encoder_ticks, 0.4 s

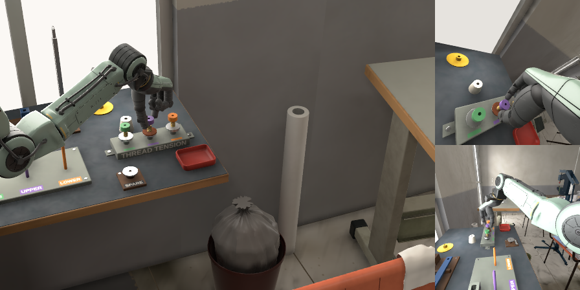R joints 38 14 95 12 -74 -20, 575 -309 868, 0 0 -100, 95 -31 0, 18, tips 20 30 149, 20 82 150, 8 52 89, -13 48 80. Torso joints 692. Camera -969 -651 1916, 81 9 -58, 12 -99 1
2479,2210,3127,2189,1205,1825,18,20,30,149,20,82,150,8,52,89,-13,48,80,692

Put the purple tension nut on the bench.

2479,2210,3127,2189,1205,1825,9,20,36,149,21,76,150,8,51,89,-13,48,79,692
